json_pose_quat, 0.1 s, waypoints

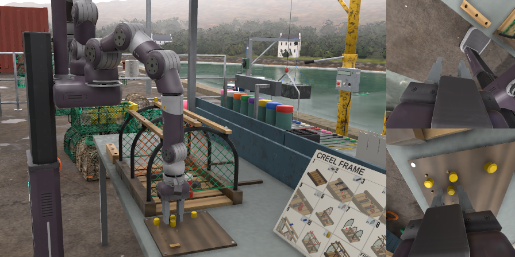R 207 -497 35, 0 1 -100, 100 -5 0, 36. L 36 468 470, 0 1 -100, 25 -97 -1, 40. Base. Camera -241 -1592 591, 41 88 -21, 91 -42 2
{"right": {"position": [0.207, -0.497, 0.035], "rotation": [0.004, -0.725, -0.689, -0.002], "gripper": 0.036}, "left": {"position": [0.036, 0.468, 0.470], "rotation": [0.003, -0.992, -0.128, -0.001], "gripper": 0.040}, "base": [0.000, 0.000, 0.000]}

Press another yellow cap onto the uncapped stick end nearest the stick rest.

{"right": {"position": [0.207, -0.498, 0.026], "rotation": [0.001, -0.720, -0.694, 0.001]}}
